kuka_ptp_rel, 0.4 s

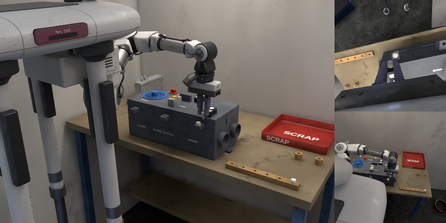R joints -36 107 79 127 -111 -89 -96, 554 -183 188, -1 1 -100, -8 100 1, 16. Torso joints 633. Base. Camera -447 -881 670, 70 61 -37, 65 -76 -2

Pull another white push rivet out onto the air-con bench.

PTP_REL {A1 15.99, A2 0.17, A3 6.45, A4 -10.41, A5 2.55, A6 2.02, A7 -4.33}
GRIP(0.1)
